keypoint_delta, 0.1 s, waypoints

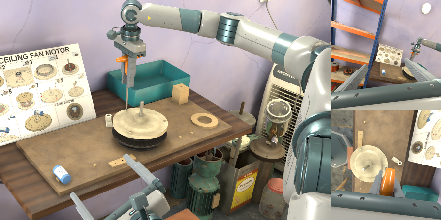R -66 706 1457, 1 100 0, -62 1 79, 23. L -74 613 773, -54 8 84, 74 -43 51, 128. Base. Camera 920, 5 48 87, 100 -10 0

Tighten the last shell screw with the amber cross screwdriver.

R499502503465500506532500496 L500500500500500500500500500 B500500500
